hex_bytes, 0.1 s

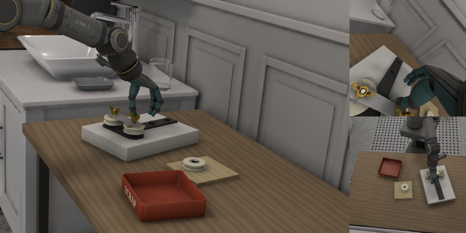R -46 444 1432, 0 100 0, 86 0 51, 37, tips 12 14 104, 20 64 106, 5 65 105. Base. Camera 1390, 2 30 95, 100 -8 0

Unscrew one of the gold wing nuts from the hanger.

7A57CA7F880F80A8098A280C801800800800800800800800800800800
